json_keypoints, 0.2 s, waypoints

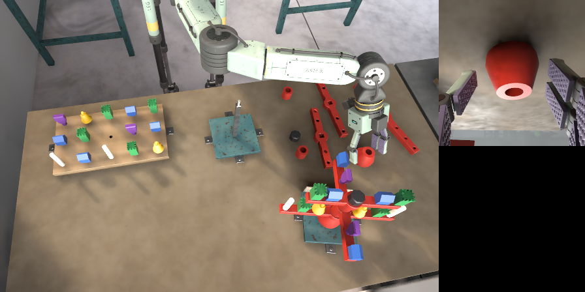R 819 450 34, 47 20 -86, -31 95 6, 73. Camera 1126 -23 776, -45 8 -89, 13 99 2
{"arm": {"points": [763.3, 425.1, 137.6, 833.8, 405.3, 31.7, 804.8, 493.8, 36.8]}}

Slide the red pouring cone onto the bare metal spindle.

{"arm": {"points": [768.4, 427.2, 128.7, 839.0, 406.9, 22.9, 809.8, 495.4, 27.6]}}
